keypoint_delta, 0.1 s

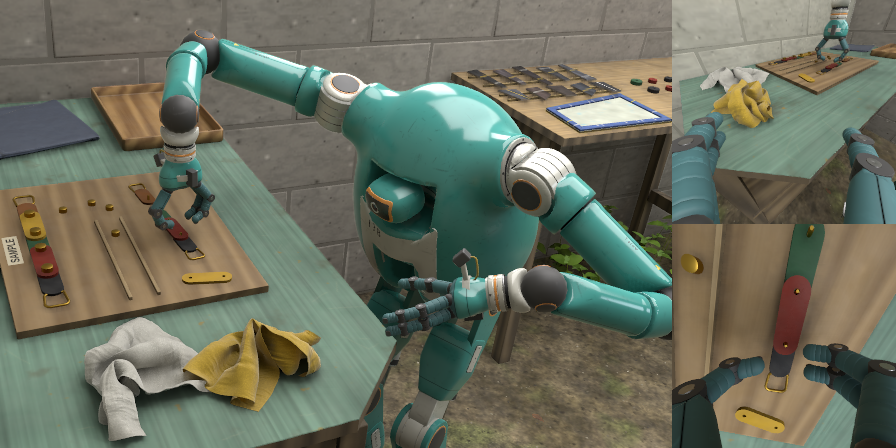R -241 797 1420, 1 100 -1, 69 0 72, 37, tips 0 -28 130, 12 26 131, -12 27 131. L 174 745 1120, -92 33 19, 23 8 97, 126, tips 0 75 145, 12 -74 147, -12 -74 147. Base. Camera 850, 4 48 88, 100 -9 0

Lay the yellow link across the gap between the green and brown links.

R522499458514499490486500510t500500500i500500500m500500500 L500500500 B500500500
